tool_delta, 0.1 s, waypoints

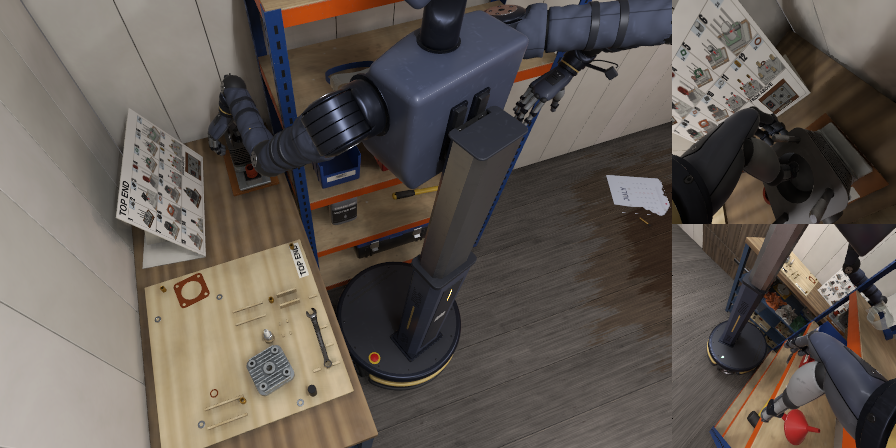R 569 894 964, 0 100 0, -88 0 -48, 96, tips 15 -12 123, 21 106 124, 4 106 125, -13 107 122, -28 104 102. L -389 1021 1004, 22 98 -2, 94 -21 26, 42, tips 15 -18 124, 21 -75 125, 5 -75 125, -12 -76 121, -28 -78 110. Base. Camera 1135, -3 83 55, 100 4 0

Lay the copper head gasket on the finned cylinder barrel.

R500500499500500500500t500500500i500500500m500500500 L499503491500499500499t500500500i500500500m500500500r500500500l499500500 B500500500
